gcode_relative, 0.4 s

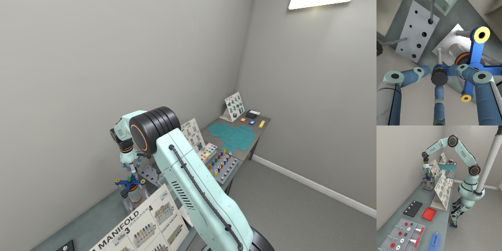R 582 -5 210, 0 0 -100, -18 98 0, 39, tips 0 -28 146, 24 14 146, -24 14 146. Base. Camera 29 143 804, 57 -63 -53, -74 -67 0

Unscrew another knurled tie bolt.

G91 G1 X0.0 Y0.2 Z-0.4 A0.0 B-0.1 C-48.1 S39.5
